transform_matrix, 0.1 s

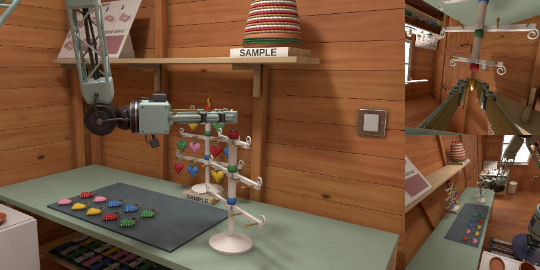R 791 -202 384, 69 -73 -1, 73 69 0, 24. Base. Camera -80 -737 510, 80 57 -17, 58 -81 1
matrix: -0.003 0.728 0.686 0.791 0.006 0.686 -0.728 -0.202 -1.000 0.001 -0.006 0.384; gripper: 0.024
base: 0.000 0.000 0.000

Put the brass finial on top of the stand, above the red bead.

matrix: -0.005 0.725 0.688 0.794 0.007 0.689 -0.725 -0.206 -1.000 0.001 -0.008 0.382; gripper: 0.012
